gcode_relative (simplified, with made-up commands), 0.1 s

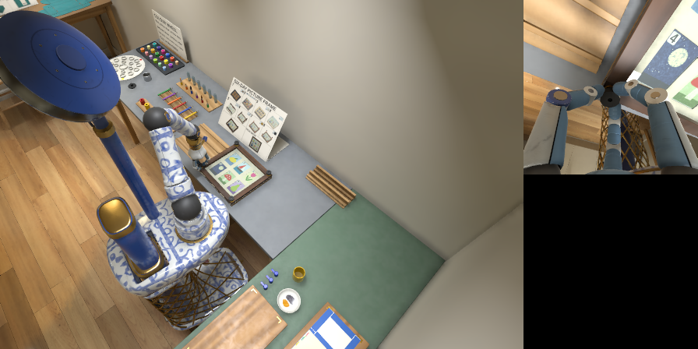R 266 359 872, 0 0 -100, 6 -100 0, 19, tips 0 -18 145, 16 3 144, -12 14 144. Base. Camera -55 -665 2186, 34 48 -81, 82 -57 0

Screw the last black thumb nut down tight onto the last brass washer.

G91 G1 X0.0 Y0.0 Z0.0 A0.0 B0.0 C0.0 S17.6
M100 (index) 0.2 1.1 0.1
